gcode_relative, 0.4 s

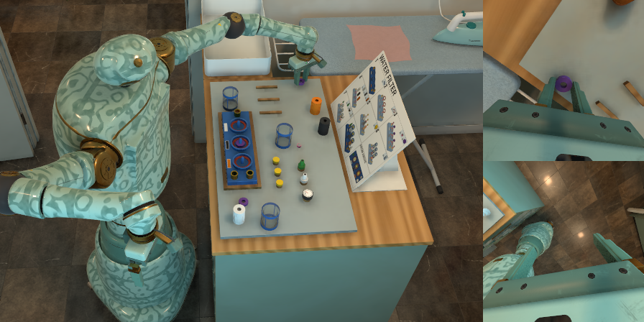R 307 -455 1232, 0 0 -100, 0 -100 0, 110. L 477 630 919, 0 1 -100, -64 -77 -1, 31. Base. Camera 673 -1069 2427, -15 62 -77, 96 27 3

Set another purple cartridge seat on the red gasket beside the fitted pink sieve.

T2 G91 G1 X-31.5 Y-63.1 Z25.8 A0.0 B0.2 C0.0 S26.1
